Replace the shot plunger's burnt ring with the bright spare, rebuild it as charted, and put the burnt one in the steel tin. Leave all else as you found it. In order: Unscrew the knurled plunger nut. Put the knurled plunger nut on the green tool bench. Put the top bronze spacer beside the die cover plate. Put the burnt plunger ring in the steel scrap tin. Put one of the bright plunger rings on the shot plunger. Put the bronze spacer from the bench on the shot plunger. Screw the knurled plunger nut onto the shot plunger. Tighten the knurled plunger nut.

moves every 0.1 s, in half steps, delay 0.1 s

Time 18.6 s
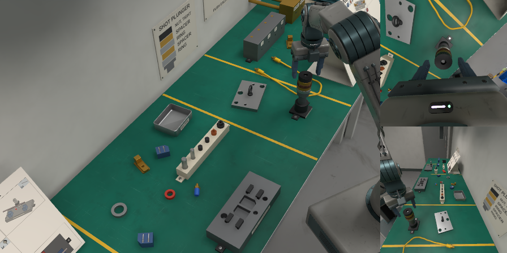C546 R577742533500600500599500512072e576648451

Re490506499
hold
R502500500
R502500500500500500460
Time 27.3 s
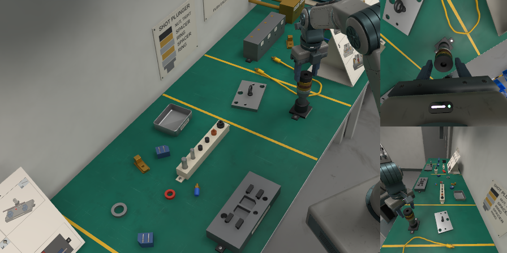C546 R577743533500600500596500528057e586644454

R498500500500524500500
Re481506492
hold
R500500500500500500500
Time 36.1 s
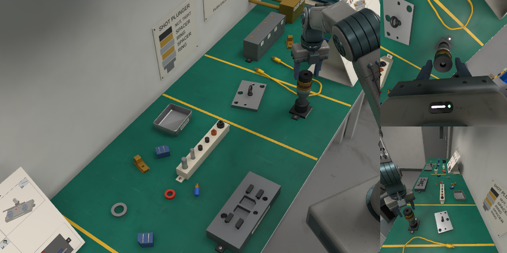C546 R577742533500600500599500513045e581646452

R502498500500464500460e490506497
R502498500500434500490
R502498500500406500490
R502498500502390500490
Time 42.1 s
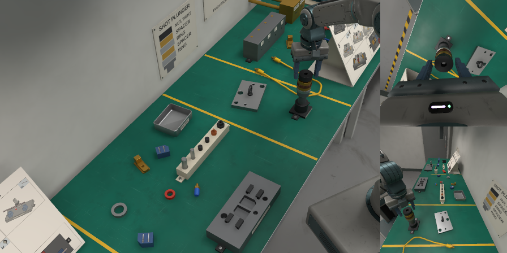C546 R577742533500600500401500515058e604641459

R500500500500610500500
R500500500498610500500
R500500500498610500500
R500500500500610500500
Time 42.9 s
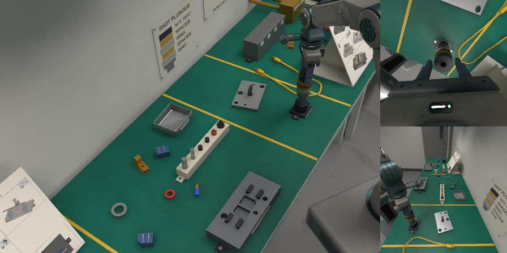C546 R577742533500600500527500596058e595642456

R500500498500598500500
R500500500500582500500
R500500500500548500500
hold
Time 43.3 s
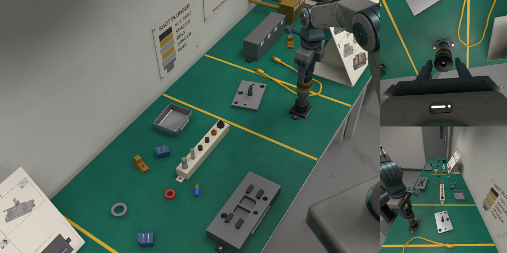C546 R577742533500600500569500572058e592643455

R502500500500502500500
hold
R500500500500496500460
R500500500500478500460
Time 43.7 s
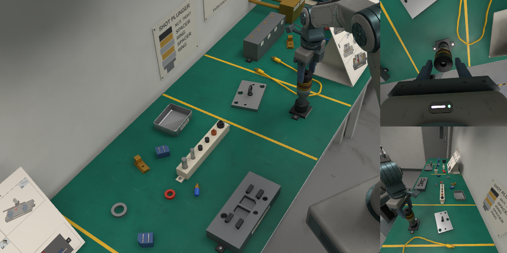C546 R577742533500600500568500573045e592643455

R500498500500456500460
R502498502500428500490
R502498502500406500490
R502498500502394500490
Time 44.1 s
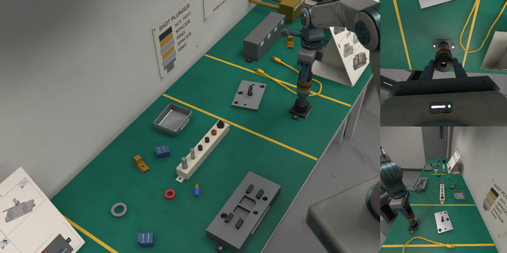C546 R577742533500600500527500596045e595642456

R502498500502392500500
R502498500502392500500
R500498500502392500500
R500498500502392500500
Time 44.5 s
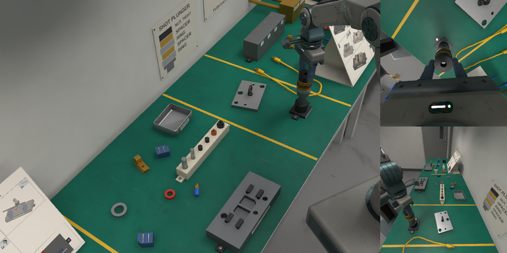C546 R577742533500600499452501587045e599642458

R502498500502390502500
R502498500502390502500
R502498500502392502500
R502498500502392502500
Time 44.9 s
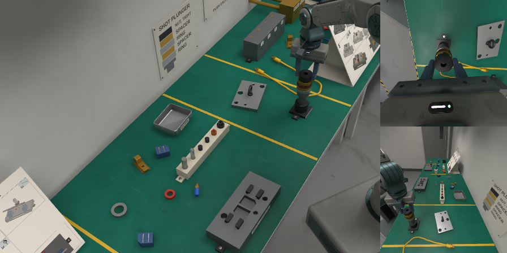C546 R577742533501600499404501527045e603642459

R502498500502392502500
R502498500502392502500
R502498500500392502500
R502498500500392502500
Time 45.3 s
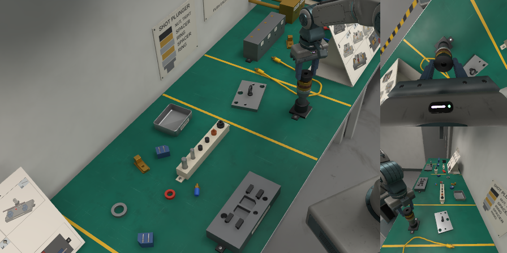C546 R577742533501600500413500451045e607642461

R502498500500392502500
R502498500500392500500
R502498500500392500500
R502498500500392500500e529502511
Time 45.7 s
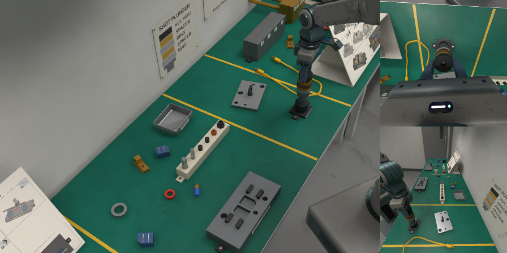C546 R576742533500600500472500404045e611642462

R502498500500392500500
R502498500500392500500
R502498500500392500500
R502498502500392500500
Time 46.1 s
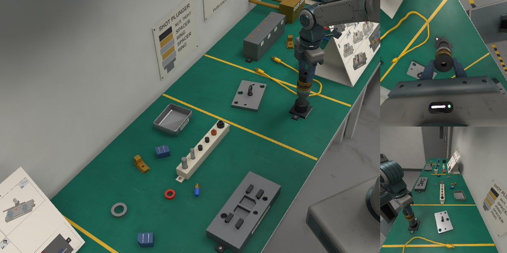C546 R576741533500600500556500417045e616643465

R502498502500392500500
R502498502500390500500
R500498502500390500500
R502500502500392500500
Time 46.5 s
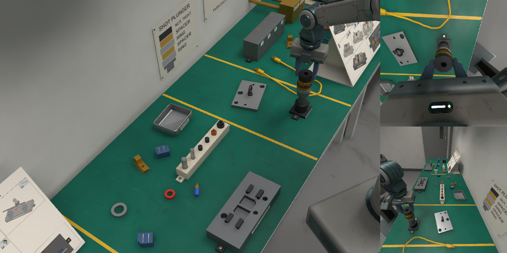C546 R576741533500600500596500473045e621644467

R500500500500394500500
R500498500500404500500
R500496500500418500500
R500492500500440502500e527510511
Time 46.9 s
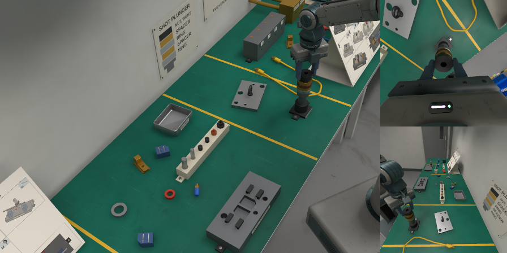C546 R577741533500600500592500540045e626646470

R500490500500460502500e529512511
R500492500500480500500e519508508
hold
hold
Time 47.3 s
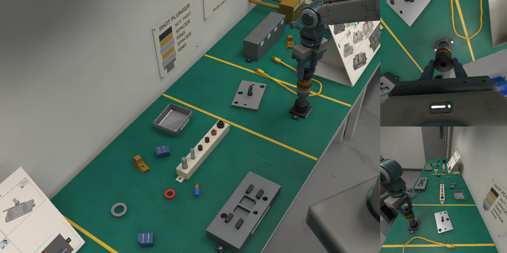C546 R576740533500600500582500557045e630647471

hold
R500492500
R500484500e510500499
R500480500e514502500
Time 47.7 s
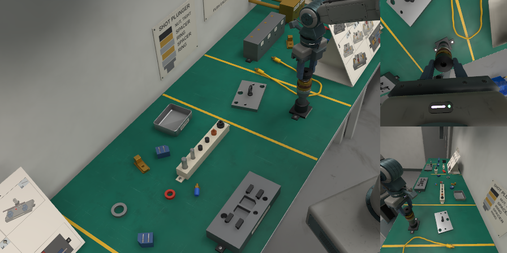C546 R576738533500600500582500557046e630647471

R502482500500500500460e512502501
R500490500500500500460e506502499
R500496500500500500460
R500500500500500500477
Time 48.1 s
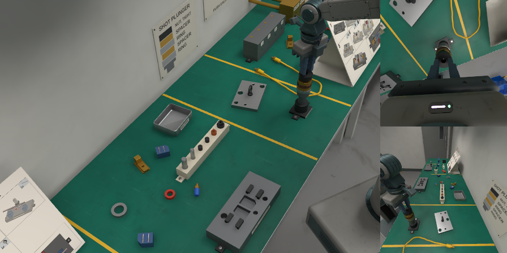C546 R577736533500600500582500557003e632648471

hold
hold
R500500500500500500540
R500500500500500500540
R500500500500500500540
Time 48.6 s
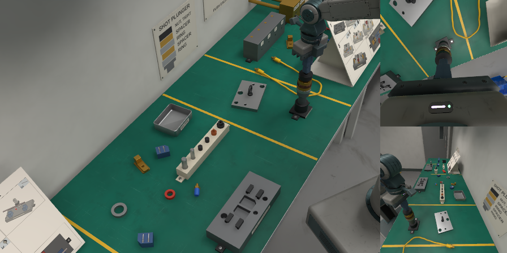C546 R577736533500600500583500556037e632648471

R500500500500500500535
hold
hold
hold
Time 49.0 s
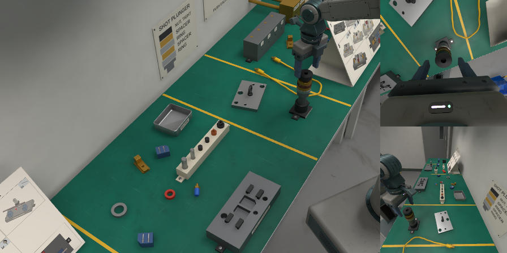C546 R577736533500600500583500556072e632648471

R500500500500508500500
R500500500500520500500
R500500500500542500500
R500500500500566500500
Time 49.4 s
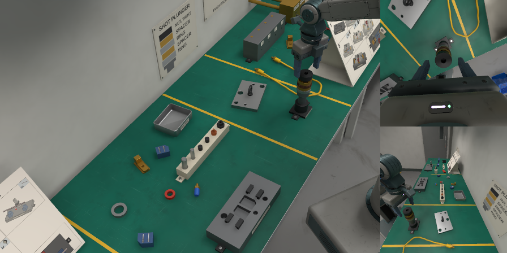C546 R577736533500600500590500543072e631647470

R500498500500584500500
R498500500500590500500
R498502500500586500500
R500508500500578500500
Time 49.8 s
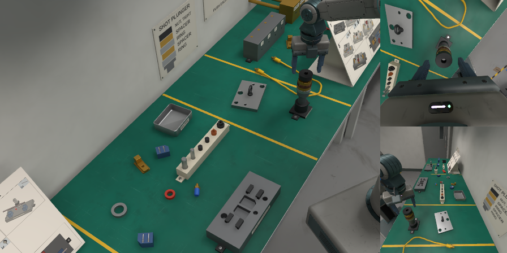C546 R576737533500600500597500476072e626645468

R502514500500562500500
R500520500500540500500
R500522502500520500500
R500516500500506500460
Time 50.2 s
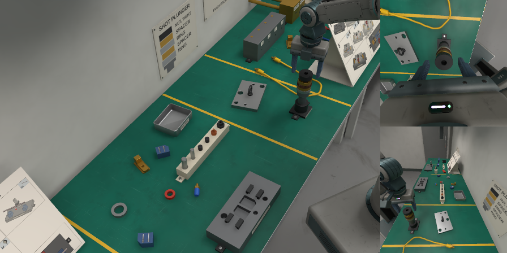C546 R576741533500600500588500452072e623645468

R500508500500500500460
R500502500500500500460
R498502500500500500460
R498502500500500500490
R498502500500498500490
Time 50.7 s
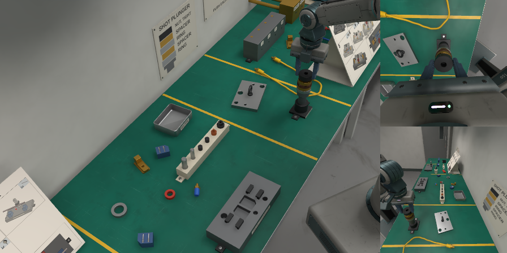C546 R577741533500600500588500452045e623645468

R498502500500498500490
hold
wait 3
R498502500500484500500
R498502500500466500500
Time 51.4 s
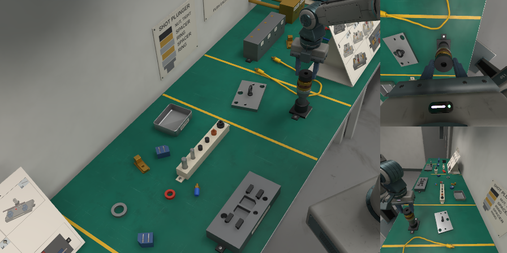C546 R577741533500600500589500455045e623645468

R498502502500442500500
R498502502500422500500
R498500500500414502500
R498500498500412502500
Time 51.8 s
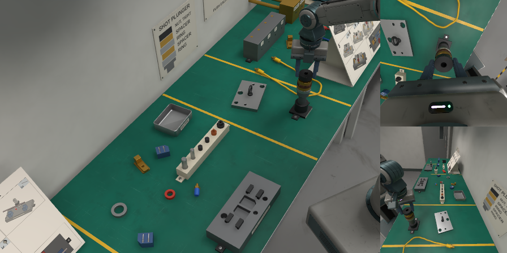C546 R577741533501600500600499500045e626647470

R498500498500420502500
R498498500500430500500
R498492500500448502500
R500488500500466500500
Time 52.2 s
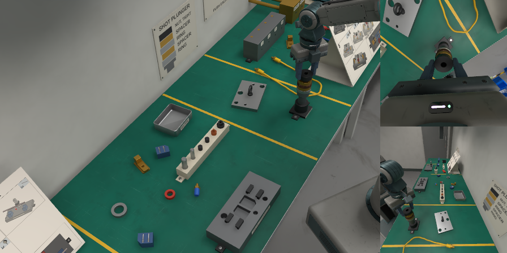C546 R576741533500600500589500545044e630648472

R500488500500482500500
hold
hold
hold
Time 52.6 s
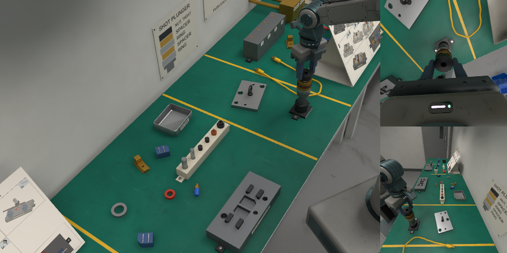C546 R576739533500600500585500552045e631648472

R500494500
R500486498
R500480500
R500480500
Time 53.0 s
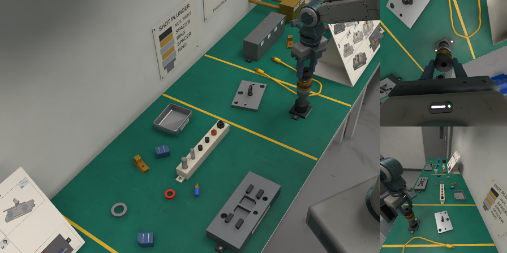C546 R576738533500600500585500552045e631648471

hold
R500494500
hold
hold
R495502491500516500500
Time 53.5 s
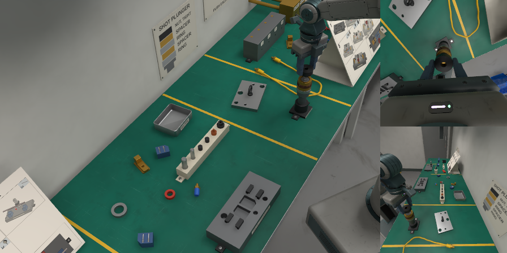C546 R576736533500600500585500552045e631648471

R486504479500536500500
R474506467500562500500
R465510456500586500500
R460512450500598500500
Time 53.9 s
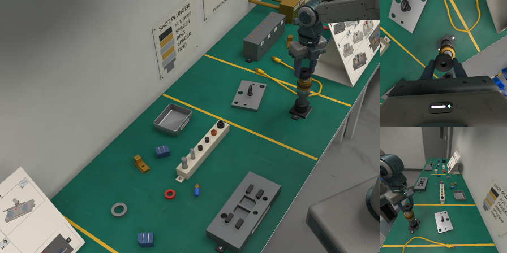C546 R573737528500600500598500522045e626644467

R460510448500600500500
R462510448500600500500
R462512450500600500500
R462514452500600500500
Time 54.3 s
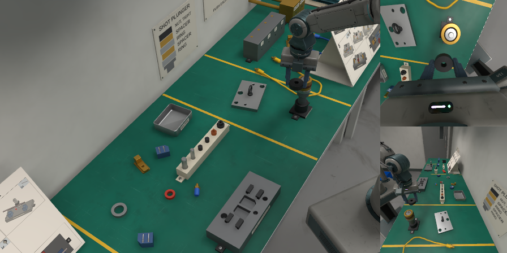C546 R564740517500600500587500451045e617640460

R465518456500600500500
R472526463500600500500
R479534470500600500500
R486542479498600500500
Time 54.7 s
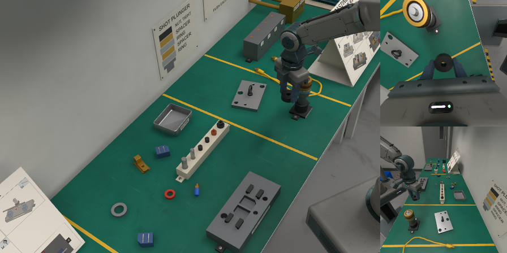C546 R557745509500600501533501406045e610639456

R490550487498600500500
R495556494500600500500
R498560498500600500500
R500566500500594500500
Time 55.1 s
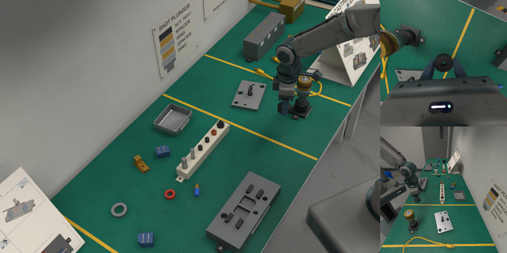C546 R556758506500600500454500411045e603642459

R500570502500584500500
R500576500500558500500
R500578498500534500500
R500566500
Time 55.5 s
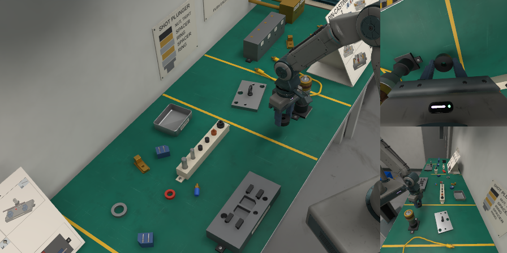C546 R555772506500600500422500438045e595647465

R500546500500504502500
R502526500
R502512500
R500504500
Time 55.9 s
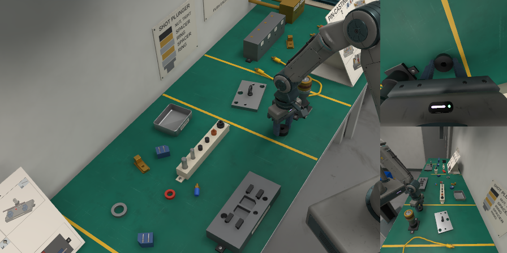C546 R556781506500600500419500441045e592651469

hold
R500502500500500500500
hold
hold
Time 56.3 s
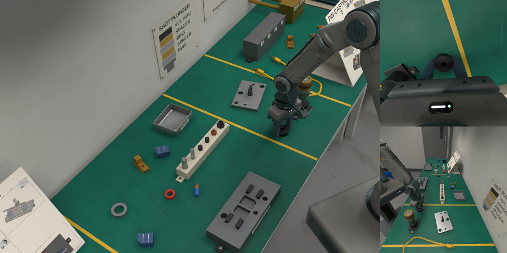C546 R556781506500600500419500441045e592651469

R500500500
R500500500500500500527
hold
hold
hold
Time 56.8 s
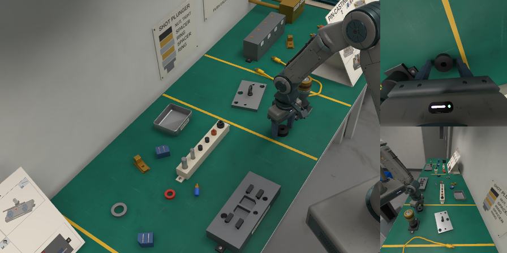C546 R556781507500600500419500441072e592651469

hold
hold
R500482498
R500462498
R500432500e533470470
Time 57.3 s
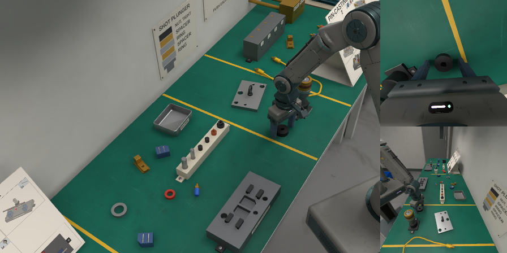C546 R555779506500600500419500441072e593649467

R500410502e540462459
R502396502
R502398502
R509408511502504502500
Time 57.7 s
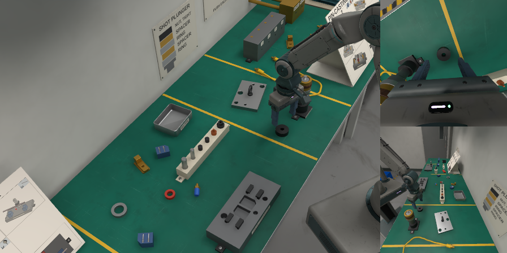C546 R556760507500600501419500441072e601641457

R517418522506506503500
R526430535511510505500
R535442546513512509500
R545456559517516510500
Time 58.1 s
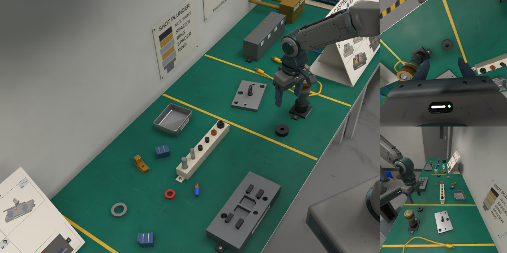C546 R561742513496600508415501447072e607636448

R554466568521520512500
R557476574523522511500
R554486572521520512500
R543506558517516508500
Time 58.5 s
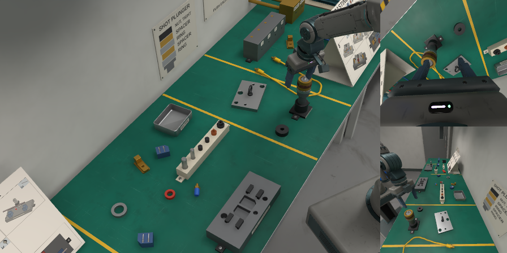C546 R572737528490597524408500460072e612635446

R531526541513510507500
R516538520508506503500
R507540507
R500532500
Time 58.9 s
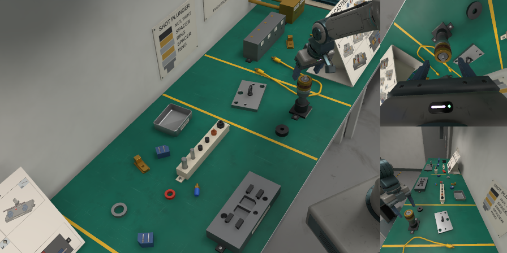C546 R576743534489595530406500465072e612636450

R500518500
R500506500
R500502500
hold
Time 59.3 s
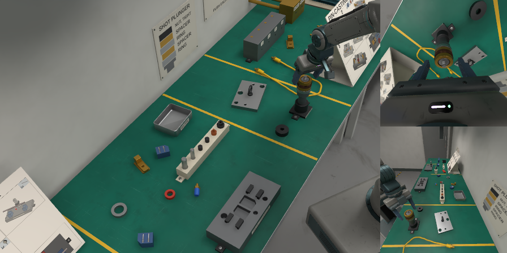C546 R576746534489595530406500465072e611637451

R500500500500500500460
R500500500500500500460
R500500500500500500460
R500500500500500500490
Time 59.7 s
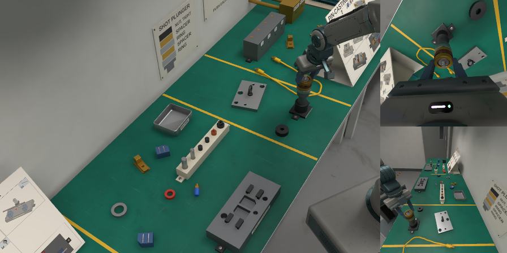C546 R576746534489595530406500465044e611637451

R500500500500500500490
R500500500500500500490
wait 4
R500492500
R500480500
R500464500
R500454500
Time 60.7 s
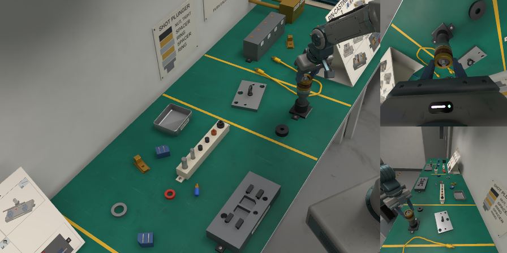C546 R576743534489595530406500465044e612636449

R500458500
R500470500
R500484500
hold
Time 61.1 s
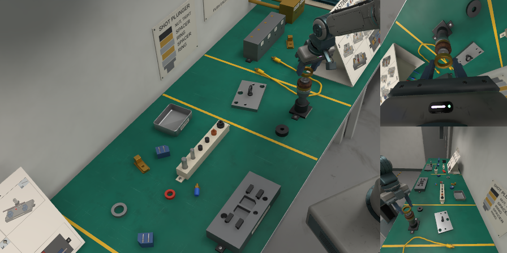C546 R576736534489595530406500465044e613635446

hold
hold
R485504496500496500500
R465508490500492500500
R435514481500486500500
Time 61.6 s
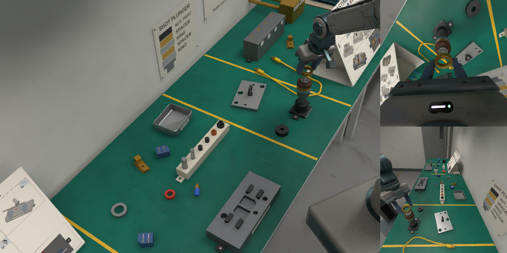C546 R574736533488595530407500463044e612635446

R415518475500480500500
R407524474500478500500
R411530476500480500500
R423542478500484502500
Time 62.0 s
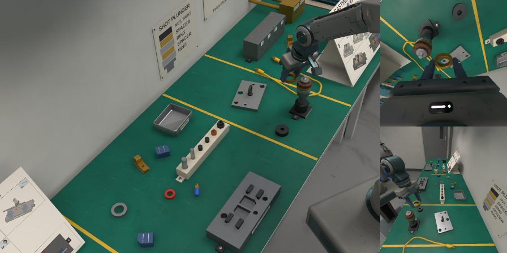C546 R557740528485595528413500451044e606637450

R437554481500486502500
R456568487500490500500
R469578491500492500500
R483590496
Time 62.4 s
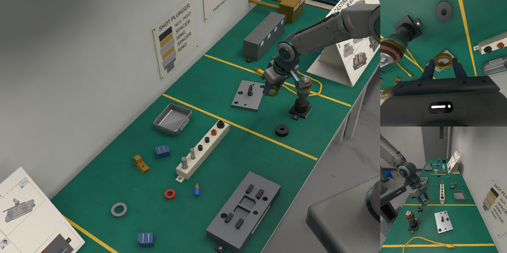C546 R544755525482595526418500443044e599642458

R496598498
R500596500
R500584500
R500562500
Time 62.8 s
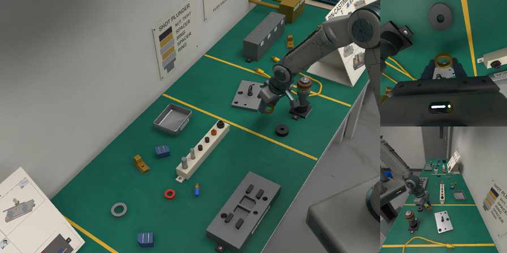C546 R544775525481595526418500442044e590650467

R500542500
R502524500
R500512500
R500504500
